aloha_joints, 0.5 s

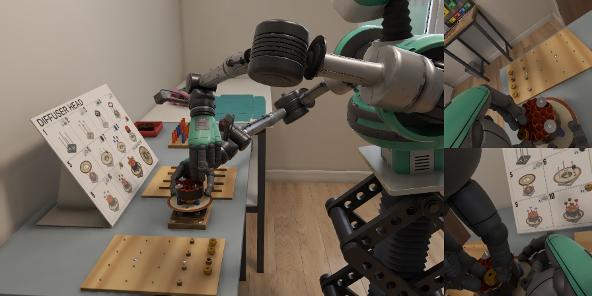R joints 54 34 -70 102 24 -27 103, 526 92 878, 2 86 -50, 100 -2 2, 47, tips 18 5 124, 15 89 125, 6 44 74, -10 40 66, -21 39 59. L joints 115 12 -116 82 98 -106 161, 503 97 930, 1 0 -100, 14 -99 0, 20, tips 15 -29 124, 24 -64 125, 7 -64 125, -10 -40 66, -22 -39 60. Torso joints 233. Base. Camera 375 927 1296, 8 -94 -34, -100 -8 -2
[2.003, 0.211, -2.033, 1.426, 1.716, -1.848, 2.806, 0.21, 0.015, -0.029, 0.124, 0.024, -0.064, 0.125, 0.007, -0.064, 0.125, -0.010, -0.040, 0.066, -0.022, -0.039, 0.060, 0.943, 0.589, -1.229, 1.783, 0.424, -0.473, 1.789, 0.49, 0.018, 0.005, 0.124, 0.015, 0.089, 0.125, 0.006, 0.044, 0.074, -0.010, 0.040, 0.066, -0.021, 0.039, 0.059, 0.233, 0.000, 0.000, 0.000]

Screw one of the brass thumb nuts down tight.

[2.134, -0.008, -2.411, 1.149, 2.312, -1.748, 3.021, 0.10, 0.015, -0.034, 0.124, 0.024, -0.058, 0.125, 0.007, -0.058, 0.125, -0.010, -0.040, 0.066, -0.021, -0.039, 0.060, 0.946, 0.589, -1.238, 1.774, 0.427, -0.473, 1.791, 0.49, 0.017, 0.004, 0.125, 0.013, 0.088, 0.125, 0.006, 0.044, 0.074, -0.010, 0.040, 0.066, -0.021, 0.039, 0.059, 0.234, 0.000, 0.000, 0.000]
